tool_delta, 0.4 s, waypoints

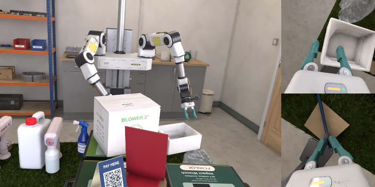R -62 675 1280, 35 91 -22, -55 0 -84, 5. L 353 546 1352, 25 81 -53, -90 0 -43, 46. Camera 705, 2 30 96, 100 -8 0

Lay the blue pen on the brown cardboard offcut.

R496498510499499501518 L500500500
